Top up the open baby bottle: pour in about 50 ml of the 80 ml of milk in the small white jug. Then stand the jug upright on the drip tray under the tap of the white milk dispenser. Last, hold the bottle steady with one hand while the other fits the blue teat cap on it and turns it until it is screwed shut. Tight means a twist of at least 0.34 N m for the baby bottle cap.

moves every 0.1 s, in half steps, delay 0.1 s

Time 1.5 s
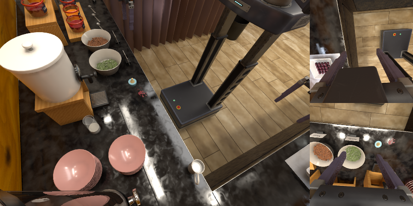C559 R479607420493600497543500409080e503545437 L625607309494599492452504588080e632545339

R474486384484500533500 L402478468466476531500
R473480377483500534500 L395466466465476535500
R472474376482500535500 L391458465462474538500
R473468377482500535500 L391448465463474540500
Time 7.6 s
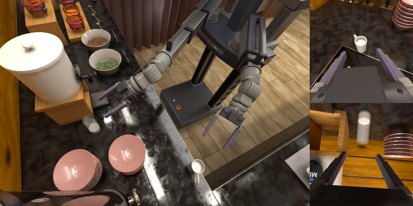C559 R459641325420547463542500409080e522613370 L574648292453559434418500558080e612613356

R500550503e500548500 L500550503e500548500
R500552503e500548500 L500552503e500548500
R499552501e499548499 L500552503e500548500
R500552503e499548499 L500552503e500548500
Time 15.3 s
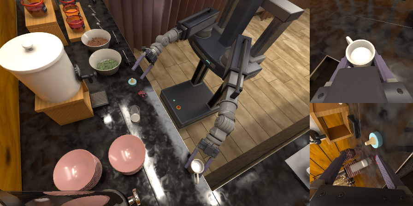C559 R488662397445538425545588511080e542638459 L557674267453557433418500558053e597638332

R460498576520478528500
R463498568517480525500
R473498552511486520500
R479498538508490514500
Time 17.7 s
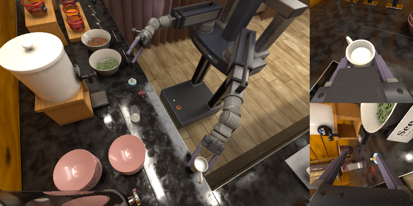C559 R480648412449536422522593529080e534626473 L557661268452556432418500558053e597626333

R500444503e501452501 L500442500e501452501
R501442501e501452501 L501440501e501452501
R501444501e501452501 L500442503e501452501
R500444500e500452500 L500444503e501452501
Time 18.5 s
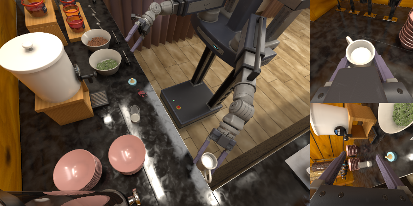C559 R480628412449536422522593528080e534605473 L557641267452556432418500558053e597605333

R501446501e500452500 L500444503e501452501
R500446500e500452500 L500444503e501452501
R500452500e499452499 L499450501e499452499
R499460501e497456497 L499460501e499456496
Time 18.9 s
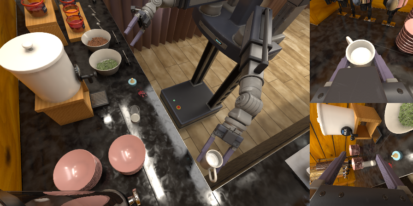C559 R480619412450537422523593529080e534596473 L557631267452556432418500558053e597596333

R500474503e499472499 L499474501e499472496
hold
L501496501
hold
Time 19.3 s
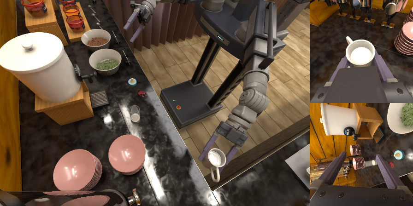C559 R480616413450538422523593530080e534592473 L557628267453557433418500558053e597592332

hold
hold
L484496518500506500500
L466496537500512500500
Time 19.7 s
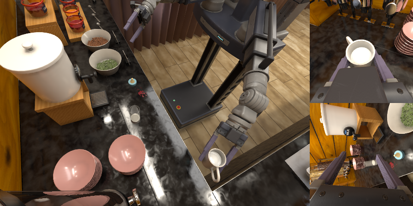C559 R480616413450538422523593530080e534592473 L556628268452557433419500559053e597592333

L446496557500520500500
L436498566500524500500
L425498578500530500500
L417498586500532500500
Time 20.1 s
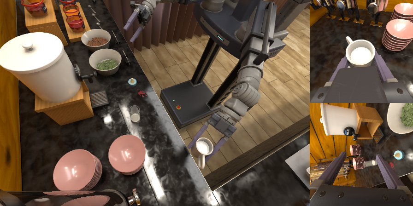C559 R480616413450538422523593530080e534592473 L544628280442557442429500570053e592592339

L411496589500534500500
L411498592500534500500
L411498592500534500500
R500498500 L411498592500534500500
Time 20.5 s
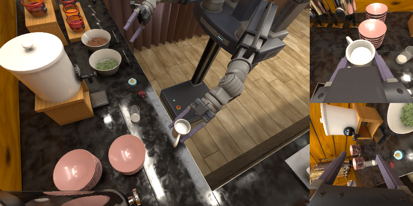C559 R480616413450538422523593530080e534592473 L527628298431557456447501585053e584592346

L412506591501534496500
L418518591503532489500
L425534586503532477500
L435546579503530469500
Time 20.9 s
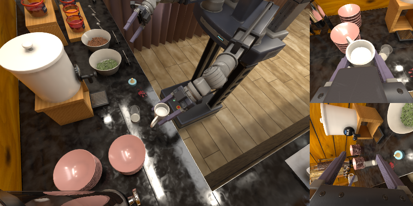C559 R480616412450538422523593530080e534592473 L510632316428563473467503594053e572592352

L449552565501524465500
L460552557500520460500
L472542542499516467500
L479528530499512476500
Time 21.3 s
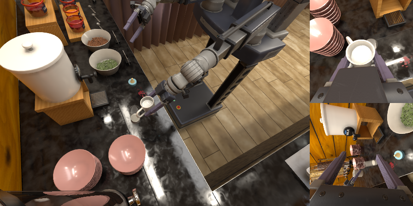C559 R480616412450538422523593530080e534592473 L501642327442579483483509598053e556592355

L489514517500506486500
hold
hold
hold
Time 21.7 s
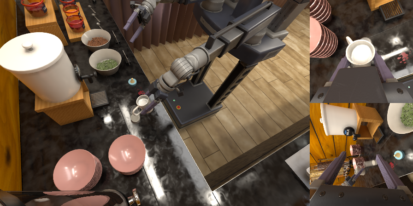C559 R480616412450538422523593530080e534592473 L500644329446583484486510599053e552592356

hold
hold
L501496499
hold
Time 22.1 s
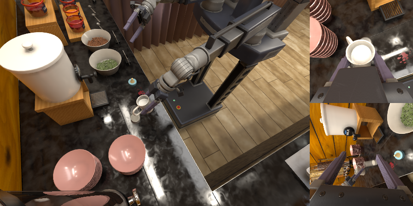C559 R480616412450538422523593530080e534592473 L500644329446583484486510598053e552592356

hold
hold
hold
hold
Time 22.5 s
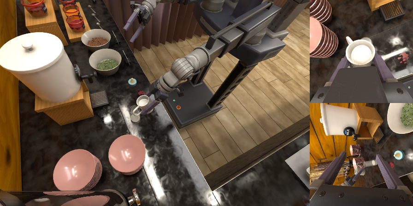C559 R480616412450538422523593530080e534592473 L500644329446583484486510598053e553592356

hold
hold
hold
hold
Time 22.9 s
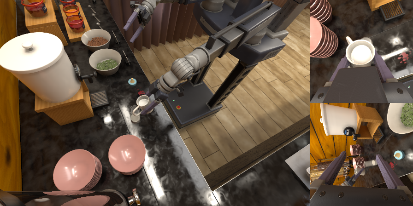C559 R480616412450538422523593530080e534592473 L500644329446583484486510598053e553592356

L507516499497502483500
L513532496496502465500
L516540496494500452500
L517536497494498446500
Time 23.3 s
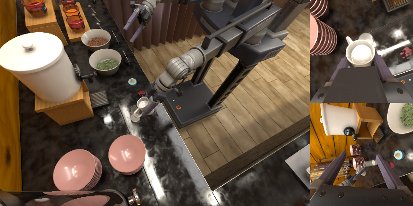C559 R480616412450538422523593530080e534592473 L502649328463591482489515598053e545592355

L516526499494500443500
L514516500496500445500
L511506500496500451500
L511496500496498456500
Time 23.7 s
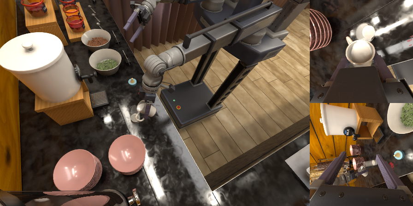C559 R480616412450538422523593530080e534592473 L505653328498598479495521598053e527592355

L508492500496500462500
L506488500496500467500
L504486501497500472500
L504484501497500475500
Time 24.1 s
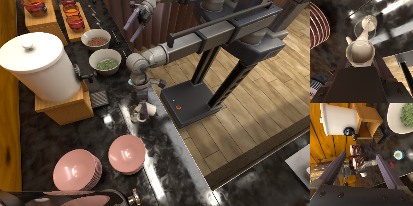C559 R480616412450538422523593530080e534592473 L506651328521595476500524597053e514592356

L504484501499500476500
L501484501499500479500
L501484501497500483500
hold
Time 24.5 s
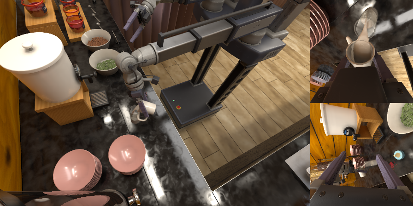C559 R480616412450538422523593530080e534592473 L506649328534591475504525597053e507592356

L501506501501500513500
R501498501 L497522500504500535500
L497526500506500554500
L493518501506500562500
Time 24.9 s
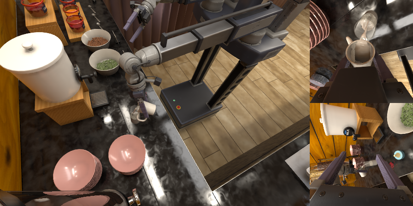C559 R480616412450538422523593530080e534592473 L506652328517596477499524597053e517592355

L489506503507500566500
L484490504507500566500
L483474503506500565500
L482462501504500561500
